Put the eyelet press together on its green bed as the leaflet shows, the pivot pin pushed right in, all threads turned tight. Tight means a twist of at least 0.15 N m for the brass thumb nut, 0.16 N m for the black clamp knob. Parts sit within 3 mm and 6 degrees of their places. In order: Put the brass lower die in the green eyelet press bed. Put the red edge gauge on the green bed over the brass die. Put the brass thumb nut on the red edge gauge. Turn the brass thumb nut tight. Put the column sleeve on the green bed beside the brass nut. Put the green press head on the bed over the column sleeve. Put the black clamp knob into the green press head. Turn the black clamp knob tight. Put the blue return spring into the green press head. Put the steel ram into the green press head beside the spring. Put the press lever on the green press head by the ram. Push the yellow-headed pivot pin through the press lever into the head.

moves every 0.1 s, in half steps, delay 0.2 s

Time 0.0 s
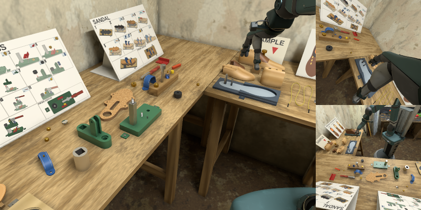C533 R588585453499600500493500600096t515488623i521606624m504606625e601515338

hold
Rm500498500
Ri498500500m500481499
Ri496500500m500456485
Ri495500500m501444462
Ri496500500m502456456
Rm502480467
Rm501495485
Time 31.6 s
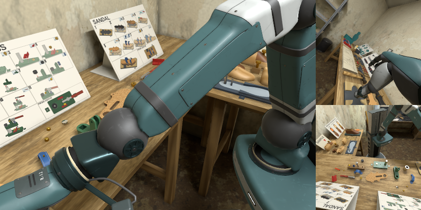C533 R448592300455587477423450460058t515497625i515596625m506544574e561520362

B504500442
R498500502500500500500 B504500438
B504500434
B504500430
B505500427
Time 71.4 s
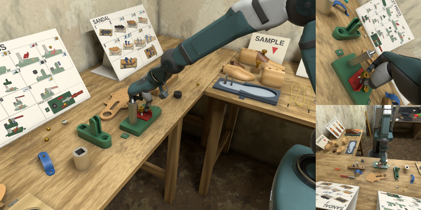C533 R493627436506598520404500529009t517528625i515561625m507545563e580524383

R502516500
R502516500500500500500
hold
hold
R500500498
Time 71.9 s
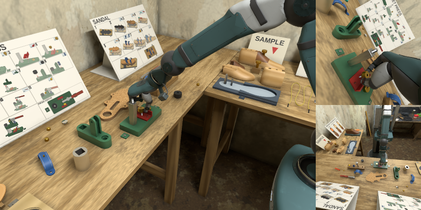C533 R493628436505598520404499529009t515529624i515562625m507545563e580525383

R500488498
R500488500
hold
hold
hold
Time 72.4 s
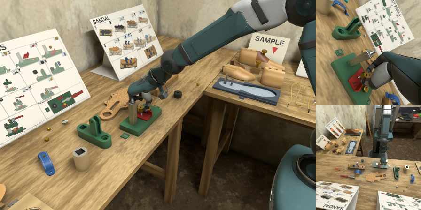C533 R493626436506598520404500529009t516529624i515562625m507545563e581524382

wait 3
R502502498
R504506498500498500500
R504510498
R502512500
R500512500500500500500
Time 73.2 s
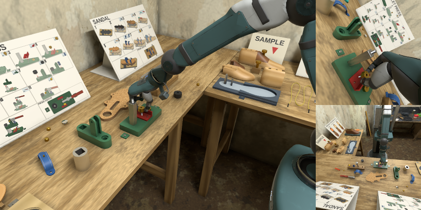C533 R494627435506598520404500528009t516529624i515562625m507545563e581524382

R500512500
R500508500
hold
hold
R500490500
R500478500
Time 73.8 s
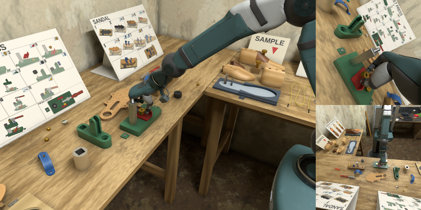C533 R494629435505598520404499528009t516528624i515561625m507545563e580525383

R500478500
hold
hold
hold
hold
